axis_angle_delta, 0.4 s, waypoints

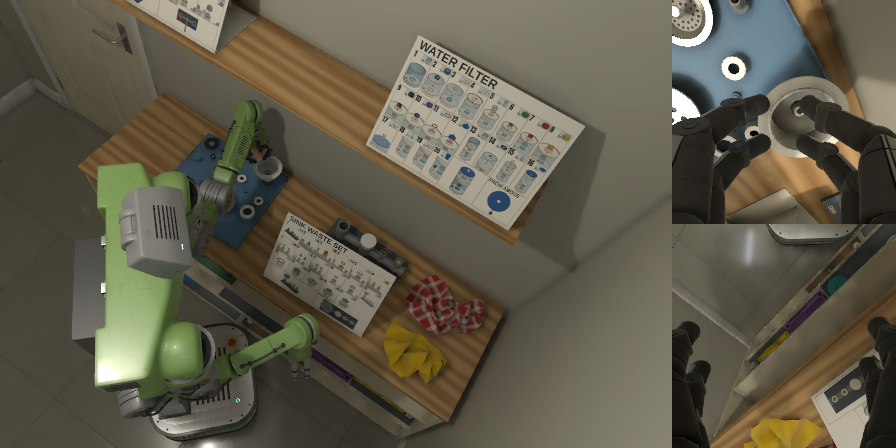R 362 -140 191, 0 0 -100, 0 100 0, 126, tips 18 -74 147, 18 74 147, -18 74 147, -18 -74 147. L 336 622 170, 9 0 -100, 96 25 9, 22, tips 19 19 147, 18 -19 147, -18 -19 147, -18 19 147. Base. Camera 226 -497 1775, 19 43 -88, 97 -19 12

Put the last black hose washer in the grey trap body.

right position: 0.0 0.0 0.0; rotation: -0.85 -0.52 -0.02 0.1; index: 0.0 0.0 0.0; middle: 0.0 0.0 0.0
left position: -7.1 5.7 -3.2; rotation: -0.09 -0.04 1.00 32.8; gripper: 2.2; index: 0.0 0.0 0.0; middle: 0.0 0.0 0.0; ring: 0.0 0.0 0.0
base: 0.0 0.0 0.0
